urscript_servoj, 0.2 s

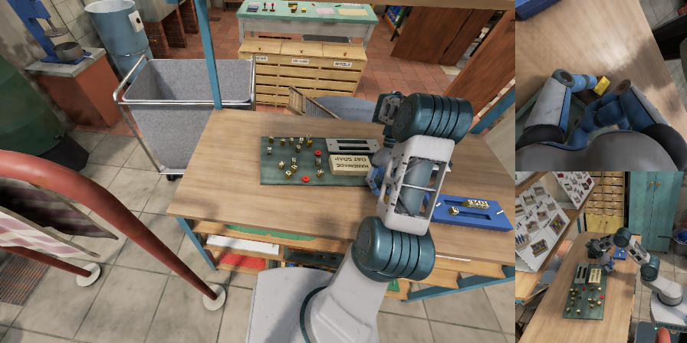R joints 31 -25 36 93 45 78 -148, 473 -202 27, -52 -9 -85, -18 98 0, 26, tips 0 -22 157, -18 0 123, 0 22 157, 22 0 94. Torso joints 547. Base. Camera 14 174 651, 60 9 -79, 15 -99 0
servoj([0.5346, -0.4375, 0.6296, 1.6251, 0.7783, 1.3636, -2.5824])
rq_move(214)
set_thumb([0.000, -0.022, 0.157])
set_index([-0.018, 0.000, 0.123])
set_middle([0.000, 0.022, 0.157])
set_ring([0.022, 0.000, 0.094])
set_torso([0.547])
set_base([0.000, 0.000, 0.0000])

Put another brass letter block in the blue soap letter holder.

servoj([0.5336, -0.4319, 0.6329, 1.6350, 0.7451, 1.3518, -2.5508])
rq_move(215)
set_index([-0.025, 0.000, 0.110])
set_ring([0.023, 0.000, 0.098])
set_base([0.000, 0.000, -0.0002])
